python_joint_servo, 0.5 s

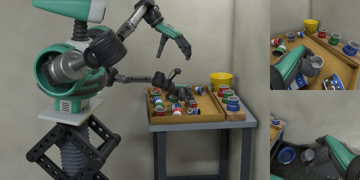R joints 121 28 -77 110 -98 100 -101, 431 -6 388, 0 0 -100, 100 0 0, 96, tips 15 -12 123, 21 106 124, 4 106 125, -13 107 122, -28 104 102. L joints -16 43 3 130 -6 -76 122, 447 384 50, 64 -11 -76, -16 -99 1, 26, tips 15 -18 124, 15 -75 125, 6 -43 69, -9 -41 61, -21 -40 56. Torso joints 251. Base. Camera 719 -1469 748, -28 91 -32, 96 28 -4
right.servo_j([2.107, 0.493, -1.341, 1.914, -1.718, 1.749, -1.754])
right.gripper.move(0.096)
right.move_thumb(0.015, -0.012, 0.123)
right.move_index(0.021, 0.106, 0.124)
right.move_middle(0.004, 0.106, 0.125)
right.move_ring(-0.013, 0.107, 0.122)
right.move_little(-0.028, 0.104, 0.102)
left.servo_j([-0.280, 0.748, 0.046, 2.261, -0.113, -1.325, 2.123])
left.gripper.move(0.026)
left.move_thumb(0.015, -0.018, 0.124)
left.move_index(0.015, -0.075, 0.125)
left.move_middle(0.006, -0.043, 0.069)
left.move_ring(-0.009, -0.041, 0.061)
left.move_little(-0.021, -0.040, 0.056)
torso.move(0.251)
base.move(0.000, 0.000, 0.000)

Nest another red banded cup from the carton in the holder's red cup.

right.servo_j([2.106, 0.493, -1.342, 1.915, -1.719, 1.748, -1.754])
left.servo_j([-0.118, 0.787, 0.097, 2.164, 0.004, -1.388, 2.060])
left.gripper.move(0.011)
left.move_thumb(0.015, -0.024, 0.124)
left.move_index(0.016, -0.069, 0.125)
left.move_middle(0.006, -0.044, 0.067)
left.move_ring(-0.010, -0.042, 0.059)
left.move_little(-0.021, -0.041, 0.054)
